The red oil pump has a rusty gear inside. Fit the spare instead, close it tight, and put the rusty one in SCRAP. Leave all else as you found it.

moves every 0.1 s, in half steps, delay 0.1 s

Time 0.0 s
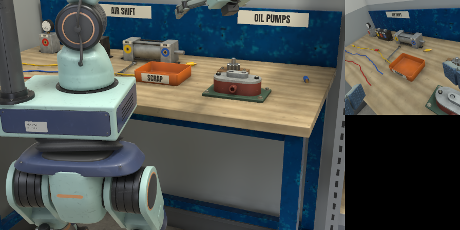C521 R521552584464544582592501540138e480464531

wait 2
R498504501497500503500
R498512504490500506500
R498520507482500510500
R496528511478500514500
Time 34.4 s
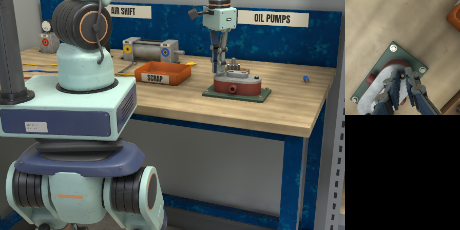C521 R536598610500600499435500576012e488473562

R501498502502392499500
R500498503502394499500
R500498503502392499500
R500496503503394500500e524502472
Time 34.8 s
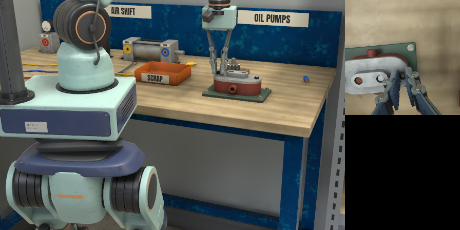C521 R536598609500600499400500504012e491474558

R500496503503394500500
R500494503503392500500
R500494503502392499500
R500492503502400499500
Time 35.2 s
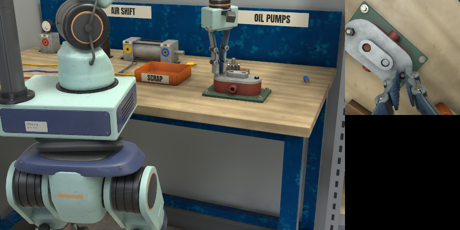C521 R536598610500600499429500430012e496475553

R498496501503440500500
R499502498501480502500
hold
hold
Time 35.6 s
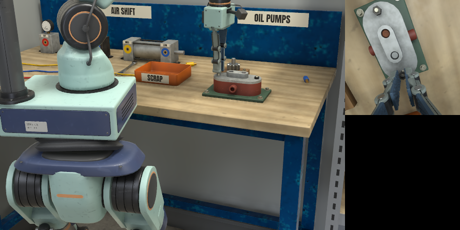C521 R536597610500600500450500413012e498475551

R500492500
R497482500500504500500
R488478505500522500500
R475482511498546501500
R462490517498572501500
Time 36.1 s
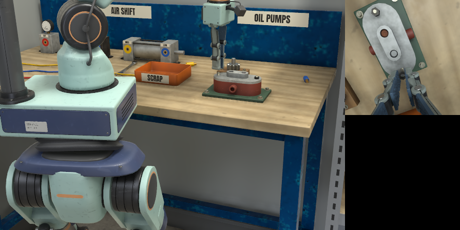C521 R534594611500600501440500420012e494473551

R454496520498590501500
R450504522498600501500
R452516520498604501500
R463534518500604500500e483504530
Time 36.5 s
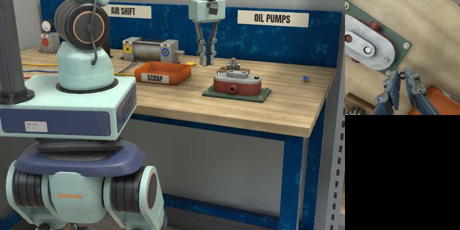C521 R523594616500600500401500487012e486470558

R476546512500604500500
R488554505501606502500
R496556501501602502500
R500552500500582500500
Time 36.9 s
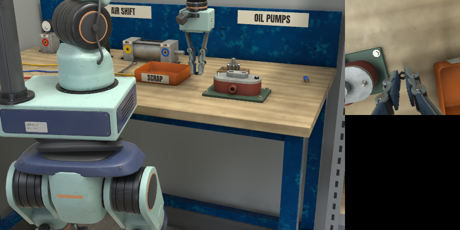C521 R520604617500600500416500554012e485474566

R500544500500556500500
R500532500500530500500
R500520500
R500510500
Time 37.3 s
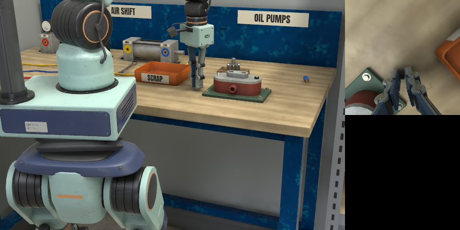C521 R520613617500600500440500580012e486477571

hold
hold
R500500500500500500514
hold
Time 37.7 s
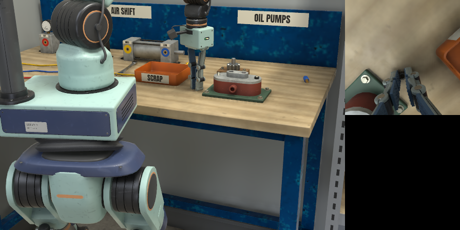C521 R519613617500600500440500580014e486477571

hold
hold
hold
hold
R502490499500498500495
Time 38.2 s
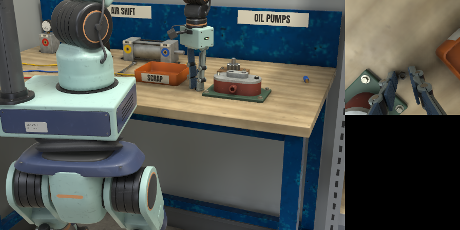C521 R519613617500600500440500580026e486477571

R502476499500502500500
R500462500500520500500
R500452500500540500500
R503440500500564500500
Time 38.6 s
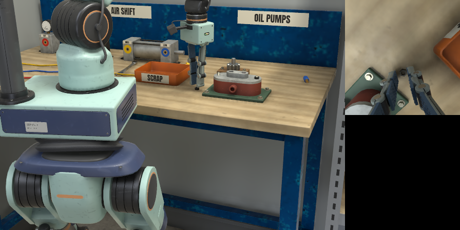C521 R520606617500600500453500588021e482473568

R510434497500584500500
R529444488498594501500
R550460478500596503500
R566478473501598502500e512502498
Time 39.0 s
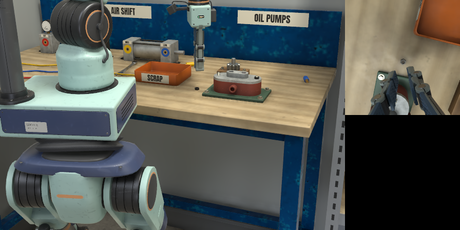C521 R524594615500600500510500600021e476470566

R571494469500600500500e521510506
R573502469498600501500
R573502469498598501500
R573500469500598500500
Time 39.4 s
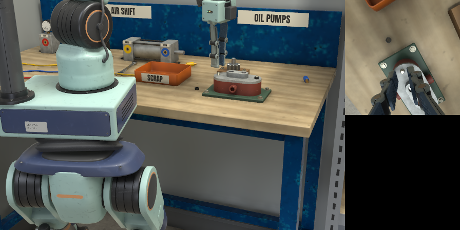C521 R541593607499600500582501558021e481473568

R573500469499598498500
R569500470499592498500
R559502474500582500500
R551502477502568499500
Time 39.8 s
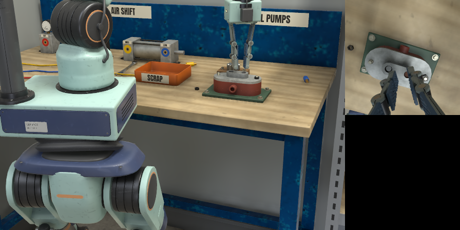C521 R555593602499600500600501499021e487478573

R543502482499556498500
R529506488499540498500
R518510493500524500500
R509506495500510500500
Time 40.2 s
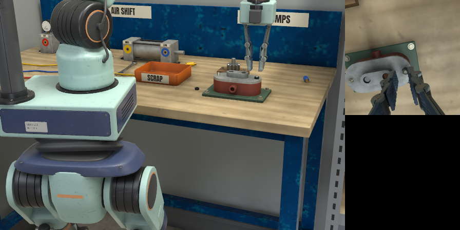C521 R563594598500600500592500462021e490481575

hold
hold
hold
hold
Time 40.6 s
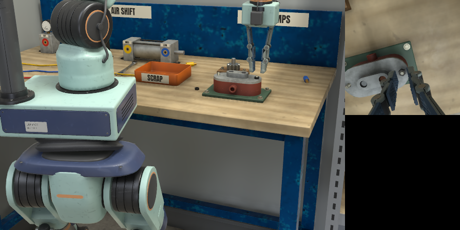C521 R563594598500600500592500460021e490482575

R500512500
R500524500
R500526500
R499520498
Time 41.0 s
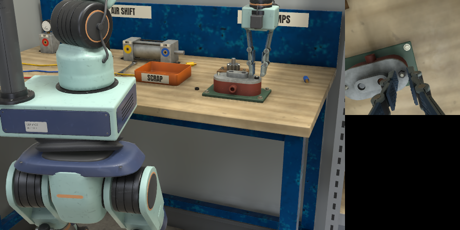C521 R563598598499600500592500460021e491483576

hold
R500502500
hold
hold
R500500500500498500479
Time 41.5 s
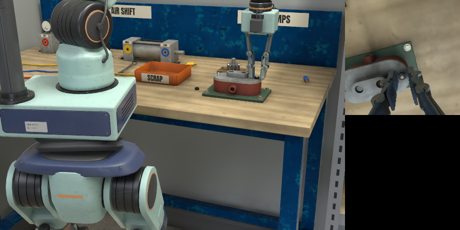C521 R563599598500600500592500460021e492483577

hold
hold
hold
hold
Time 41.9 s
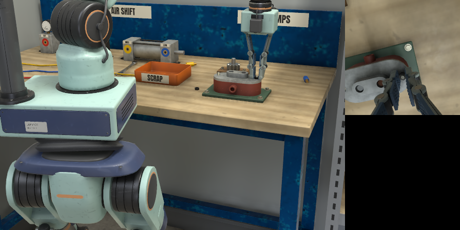C521 R563599598499600500592501461012e492483577

hold
R503498500500476497500
R502498499500430497500
R503498500502398499500e517490467
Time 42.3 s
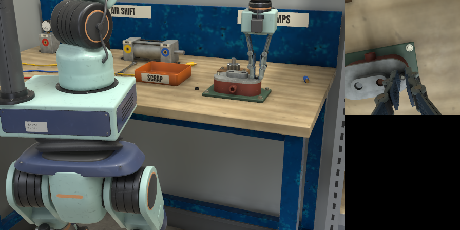C521 R563599598500600500600500494012e492483575

R503498500502390499500
R503498500502388499500
R503498500502386499500
R503498500502386499500
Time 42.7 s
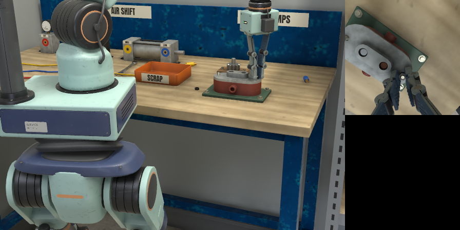C521 R563599598499600500578501563012e496481569

R504498502502386499500
R504498502502386499500
R504498502503386497500e520496465
R504498502503386497500
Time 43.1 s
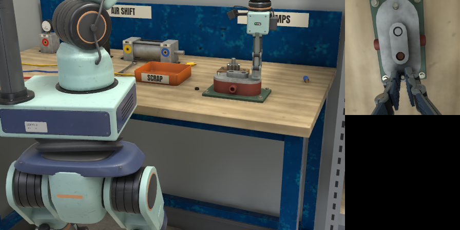C521 R563599597499600499503501600012e500481562

R505498503502386499500
R505498503502386499500
R504498505503388497500
R504498505503386497500
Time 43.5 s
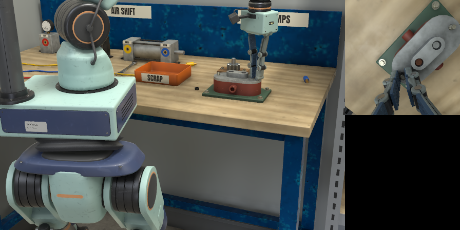C521 R563599597500600499420500560012e503481556

R504498505502386499500
R502496506502388499500
R502496506503386500500e520508465
R502496506503386500500
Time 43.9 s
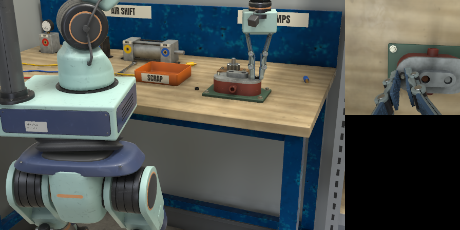C521 R563599597500600499402499479012e507482550

R501496507504388499500
R500496506504388499500
R500496506502388499500
R500496506502386499500
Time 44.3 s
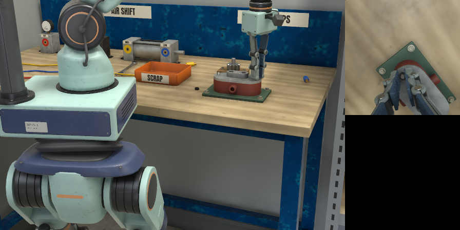C521 R563599597500600499443499418012e511484544

R500496506503388500500e521514463
R498496504503414500500
R498496504503458500500
hold
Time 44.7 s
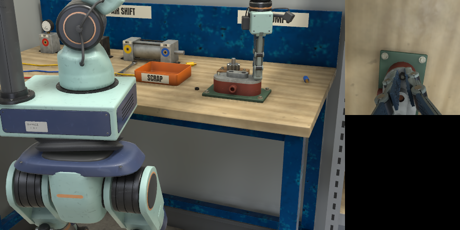C521 R564599597500600499500499400012e514487540

hold
R498496504503500500510
R498496504503500500507
hold
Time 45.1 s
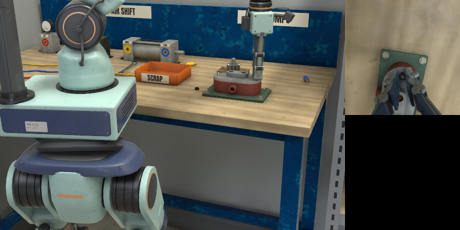C521 R563599598500600500501500400019e514487539

hold
R499502498500508500500
R499502498500548500500
R500500500498592501500
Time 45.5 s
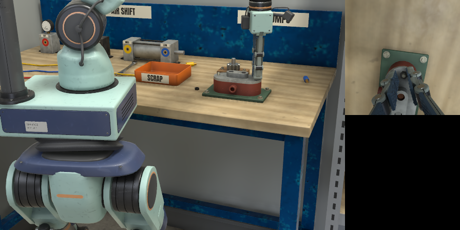C521 R563599598500600500486500401019e513486540

R500500500498612501500
R501500502500616500500
R500500500501614502500
R500500500500614503500
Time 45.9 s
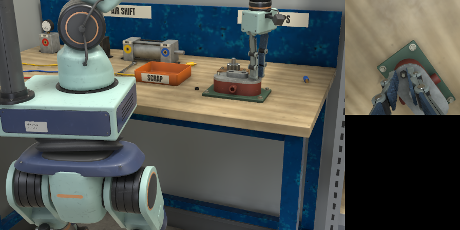C521 R563599598500600500415500447019e509483547

R500500500498614501500e484494524
R500500500498616501500
R499500498500614500500
R500500500500614500500
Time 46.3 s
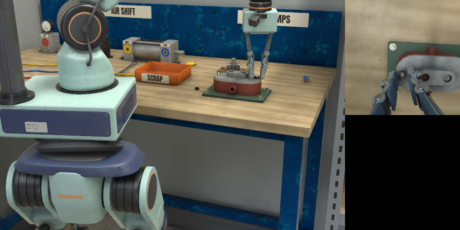C521 R563599598500600500409500541019e505481553

R500500500498614501500
R501500502498614501500
R500500500500616500500
R500500500500614500500
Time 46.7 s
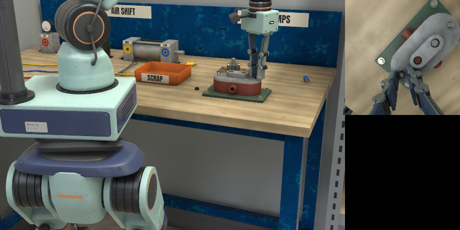C521 R563599598500600500473500596019e501481560

R502500499501614502500e488500523
R500500500501614502500
R500500500498614501500
R498500501498614501500
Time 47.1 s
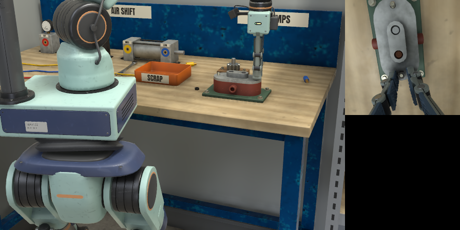C521 R563599598500600500556500583019e497481566

R500502500500614500500
R500502500500616500500e485504523
R500500500500614500500
R500500500500614500500
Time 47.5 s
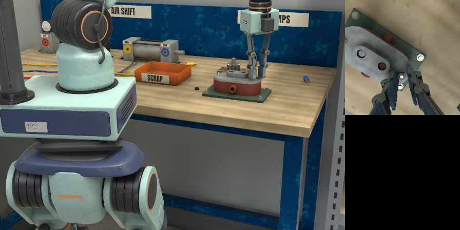C521 R563599598500600500598500521019e494482571

R500500500500614500500
R500500500501604502500
R500500500501564502500
R500502500500524500500
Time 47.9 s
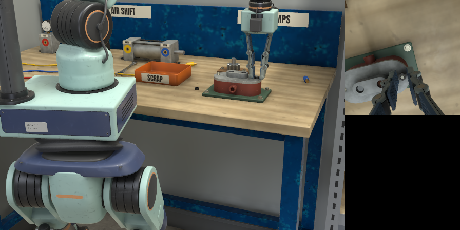C521 R563599598500600501587500451019e491483577

hold
hold
R502500499500498500481
hold
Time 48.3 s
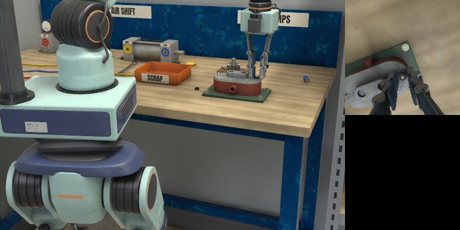C521 R563599598500600500587500450018e491483577

R500500500
hold
hold
hold
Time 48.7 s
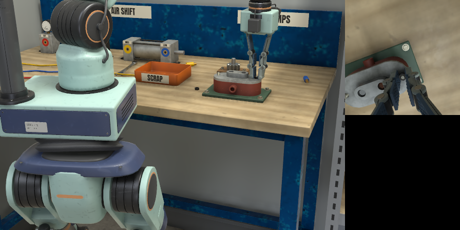C521 R563599598500600501587500451012e491483577

R502498499500492500500
R502498499499452498500
R502498499499410498500
R502498499499388498500
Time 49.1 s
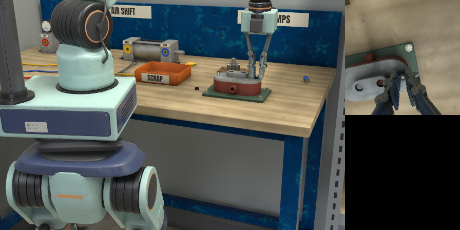C521 R563599598500600500600500494012e492483575

R502498499499386498500
R503498497500384500500e520492465
R504498499502384499500
R504498499502386499500
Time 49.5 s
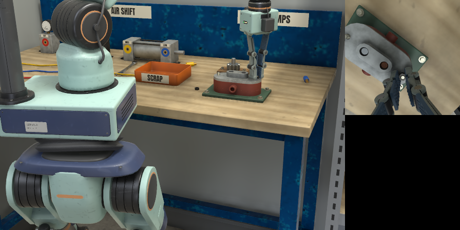C521 R563599598499600500569501573012e496481568

R506498500502384499500
R506498500502384499500
R506498500502386499500
R507498502503384497500
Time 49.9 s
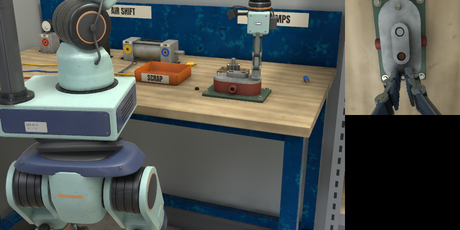C521 R562599597499600499498501600012e500481562

R505498503503386497500
R505498503503386497500e518500466
R507498505503386497500
R505498506503384497500
